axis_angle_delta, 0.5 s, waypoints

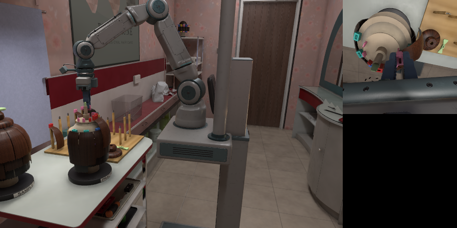R 468 208 1100, 0 0 -100, 26 -97 0, 12. Base. Camera -76 1142 1355, 19 -94 -27, -98 -20 2

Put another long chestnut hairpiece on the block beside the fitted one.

position: -0.2 0.2 -0.5; rotation: 0.63 0.37 -0.68 0.1; gripper: 0.7
base: 0.0 0.0 0.0
